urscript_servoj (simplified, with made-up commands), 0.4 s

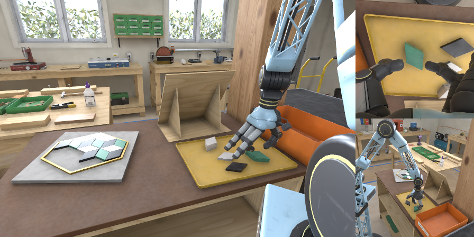R joints 73 29 -1 125 2 26 -121, 202 -505 929, 1 0 -100, 71 71 0, 46, tips 0 -36 158, 30 125 157, 0 33 161, -30 122 159. Torso joints 544. Base. Camera 197 210 1329, 41 -82 -39, -89 -45 1
servoj([1.2818, 0.5056, -0.0212, 2.1758, 0.0369, 0.4558, -2.1175])
rq_move(179)
set_thumb([0.000, -0.036, 0.158])
set_index([0.030, 0.125, 0.157])
set_middle([0.000, 0.033, 0.161])
set_ring([-0.030, 0.122, 0.159])
set_torso([0.544])
set_base([0.000, 0.000, 0.0000])

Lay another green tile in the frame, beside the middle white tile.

servoj([1.2937, 0.5404, -0.0047, 2.1762, 0.0213, 0.4207, -2.1538])
set_thumb([0.000, -0.035, 0.158])
set_middle([0.000, 0.032, 0.161])
set_ring([-0.030, 0.125, 0.157])
